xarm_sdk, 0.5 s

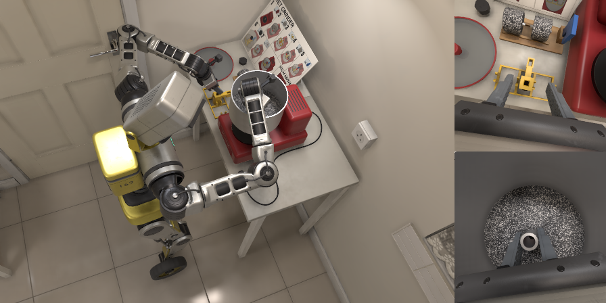R 484 68 270, 35 19 -92, 47 -88 0, 27. L 420 294 132, 50 -2 -87, -3 -100 0, 60. Base. Camera -37 -620 1491, 24 39 -89, 92 -39 7
right.set_servo_cartesian([484.0, 68.3, 269.7, -179.8, -23.6, 28.1])
right.set_gripper_position(210)
left.set_servo_cartesian([419.6, 293.9, 132.4, -179.8, -29.9, -2.1])
left.set_gripper_position(464)
base.move(0.0, 0.0, 0.0)

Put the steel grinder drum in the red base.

right.set_servo_cartesian([481.7, 68.6, 255.1, -179.9, -24.4, 28.2])
right.set_gripper_position(134)
left.set_servo_cartesian([418.7, 293.8, 133.1, -179.8, -30.0, -2.1])
